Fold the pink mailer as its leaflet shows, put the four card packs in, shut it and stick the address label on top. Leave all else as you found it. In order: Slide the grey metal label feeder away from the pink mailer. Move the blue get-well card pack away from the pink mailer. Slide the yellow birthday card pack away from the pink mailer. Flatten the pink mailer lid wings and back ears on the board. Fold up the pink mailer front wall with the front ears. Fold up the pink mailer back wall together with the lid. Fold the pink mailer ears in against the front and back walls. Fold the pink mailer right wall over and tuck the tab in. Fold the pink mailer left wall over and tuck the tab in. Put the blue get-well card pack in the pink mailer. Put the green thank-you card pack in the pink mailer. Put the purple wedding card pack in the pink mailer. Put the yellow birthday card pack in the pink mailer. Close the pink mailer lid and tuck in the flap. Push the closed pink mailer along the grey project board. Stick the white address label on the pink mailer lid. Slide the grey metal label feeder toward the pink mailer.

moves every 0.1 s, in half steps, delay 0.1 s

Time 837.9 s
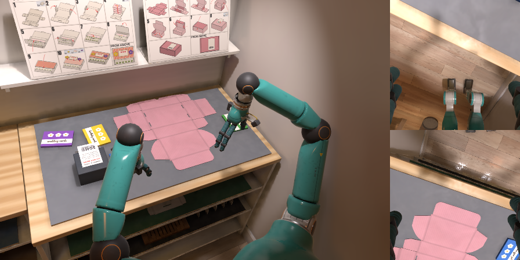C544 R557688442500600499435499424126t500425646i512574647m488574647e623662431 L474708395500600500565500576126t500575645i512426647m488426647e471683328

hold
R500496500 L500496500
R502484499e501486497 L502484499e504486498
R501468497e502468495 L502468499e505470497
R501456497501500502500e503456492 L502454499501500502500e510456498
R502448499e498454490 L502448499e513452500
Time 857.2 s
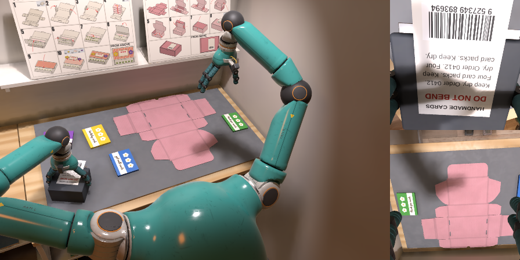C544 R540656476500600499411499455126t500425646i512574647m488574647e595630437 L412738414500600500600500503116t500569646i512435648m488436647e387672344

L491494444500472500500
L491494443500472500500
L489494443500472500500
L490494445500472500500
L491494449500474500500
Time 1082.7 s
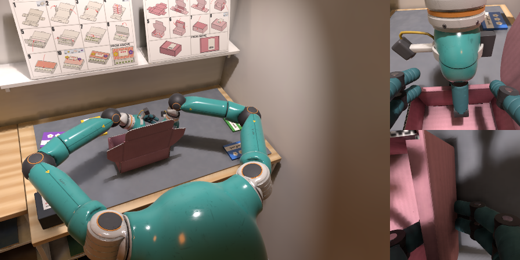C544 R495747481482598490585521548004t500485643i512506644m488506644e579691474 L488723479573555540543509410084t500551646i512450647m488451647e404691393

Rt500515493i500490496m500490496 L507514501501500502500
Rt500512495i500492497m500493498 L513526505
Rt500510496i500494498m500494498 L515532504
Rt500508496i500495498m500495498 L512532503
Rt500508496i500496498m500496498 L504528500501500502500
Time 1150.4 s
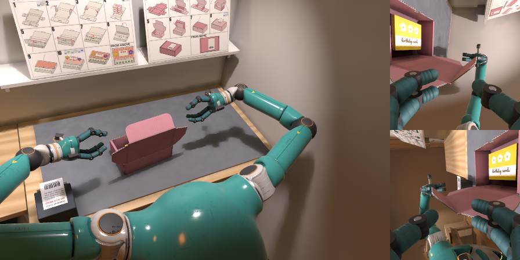C544 R519695478412525460525597506040t500471645i512528647m488528647e626681453 L443694429572525564516403520040t500529645i512472646m488472646e391666319

R508496489471532463500 L506500489452468487500
R506498490471530463500 L506500490454468486500
R505498491470530463500 L508500489452470487500
R506498490470532463500 L506500490450468488500e504484505
R506498489469532462500 L509500491450468488500
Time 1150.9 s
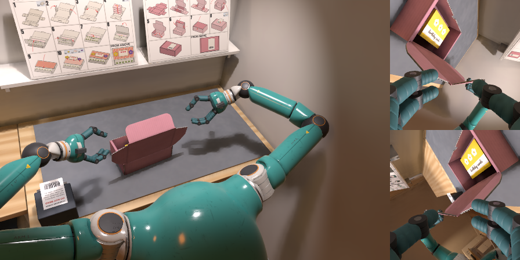C544 R521695476415547475553579469040t500471645i512528647m488528647e630670446 L445694426557547567494420560040t500529645i512472646m488472646e393664313

R505498487467534458500 L511500490445464486500
R504498489467534458500 L507496492447462485500
R504498489467536458500 L506496493447462485500
R504498489464536457500 L507498492447464485500
R504498489464536457500 L509500491448464487500
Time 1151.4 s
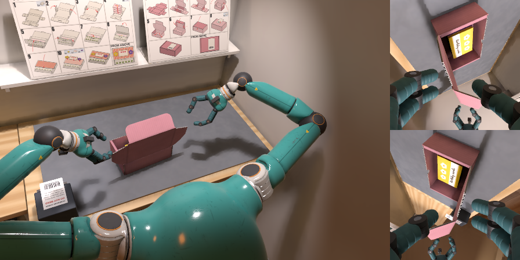C544 R523695472432571482561541432040t500471645i512528647m488528647e628669448 L446694423544571555462459583040t500529645i512472646m488472646e391664322

R503500492471530463500 L507500492456470490500
R502500495484516481500 L505500496475484494500
L502500499492494497500
hold
R500500500500500500500
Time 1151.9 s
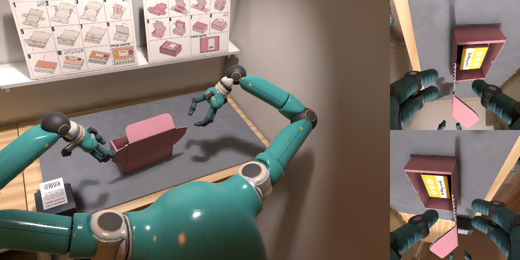C544 R524695471445581479554516417040t500471645i512528647m488528647e622670454 L448695421540581543446484582040t500529645i512472646m488472646e388666333

R491510500t500501500i500499500m500499500 L505510506500502500500t500499500i500501500
R473534495501496497500t500506499i500495499m500495499e486504513 L517534523500506500500t500493498i500505499m500505499
R463552491501494497500t500505500i500495500m500495500e479514521 L526550532498506501500t500494500i500506500m500505500
R465546492i500495500m500495500e481518520 L524546528498504501500i500504500m500509500
R475536494500498500500t500503501i500496501m500496501e486512513 L518534520t500497501i500504501m500503501
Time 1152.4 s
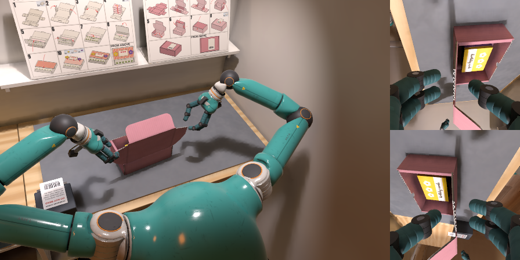C544 R519703470446582478556515419032t500475645i512524646m488524646e619671457 L451702426541581541449484584031t500524645i512476646m488476646e387668339

R483524492t500504500i500495500m500496500e489510510 L515526513t500496500i500504500m500504500
R488518493500498500500t500504500i500495500m500495500e494510507 L509520509501502502500t500495500i500505500m500504500
R490510498500496500500t500505500i500494500m500495500 L506510508501504502500t500495500i500505500m500505500
R494508501502494499500t500504500i500495500m500495500 L503508507498506501500t500496500i500505500
R496506502501494497500t500504500i500495500m500495500 L500504504498506501500t500495500i500505500m500504500
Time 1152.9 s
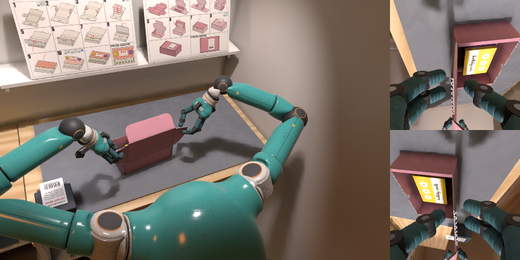C544 R515708468447582477559516420020t500481645i512518647m488518647e616674460 L454707429542582540451484586019t500519645i512482647m488482646e387670345

R497500504501492497500t500505500i500494500m500495500 L497498504499508503500t500495500i500505500m500505500
R497498504502492499500i500495500m500495500 L497498504499508503500i500505500
R495498504503486496500t500504500i500494500m500495500 L498500505499514503500t500495500i500505500m500505500
R489496510506468493500t500505500i500494500m500495500 L495498513497532508500t500495500i500505500m500505500
R483496515508454489500i500494500m500495500 L494496520493546512500i500505500m500505500
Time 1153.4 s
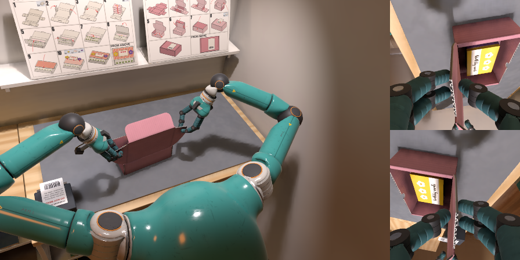C544 R514708469452584473568515428007t500487645i512510647m488511647e612675462 L454707430544583534461484591007t500512645i512488647m488488646e387671349

R478498515510450489500t500505500i500494499m500495500 L495496527493552514500t500495500i500505500m500505500
R479498512512448488500t500501499i500497498m500499499 L499496525493552514500t500501500i500501499m500505500
R477498508512446488500t500508496i500490495m500494497 L502496523495552513500t500497499i500505498m500501499
R476498505513446490500t500514493i500484493m500490495 L505496524496554515500t500491496i500512495m500506497
R475496503514448491500t500518491i500480491m500488494 L505498524496554515500t500483491i500518492m500510494
